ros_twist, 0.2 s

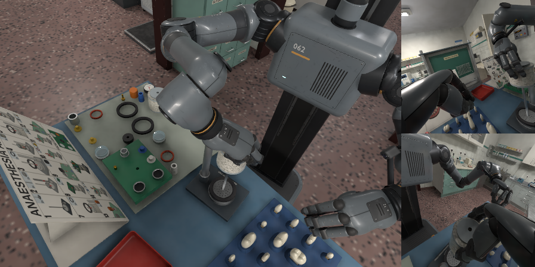R 504 -28 238, -30 -9 -95, -28 96 0, 65, tips 17 6 124, 27 87 125, 6 87 125, -14 42 56. L 530 177 235, 23 -53 -82, -84 32 -44, 0, tips 16 -38 123, 24 -49 124, 6 -50 124, -13 -51 121. Base. Camera 849 101 723, -53 -35 -77, -62 78 7

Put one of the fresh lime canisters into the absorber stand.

right_twist: {linear: {x: 0.001, y: -0.001, z: -0.050}, angular: {x: -0.03, y: -0.03, z: 0.68}}
right_gripper: {position: 0.050}
right_thumb: {thumb_x: 0.000, thumb_y: 0.000, thumb_z: 0.000}
right_index: {index_x: 0.000, index_y: 0.000, index_z: 0.000}
right_middle: {middle_x: 0.000, middle_y: 0.000, middle_z: 0.000}
right_ring: {ring_x: 0.000, ring_y: 0.000, ring_z: 0.000}
left_twist: {linear: {x: 0.000, y: 0.000, z: 0.000}, angular: {x: 0.00, y: 0.00, z: 0.00}}
left_gripper: {position: 0.000}
left_thumb: {thumb_x: 0.000, thumb_y: 0.000, thumb_z: 0.000}
left_index: {index_x: 0.000, index_y: 0.000, index_z: 0.000}
left_middle: {middle_x: 0.000, middle_y: 0.000, middle_z: 0.000}
left_ring: {ring_x: 0.000, ring_y: 0.000, ring_z: 0.000}
cmd_vel: {linear: {x: 0.000, y: 0.000}, angular: {z: 0.00}}
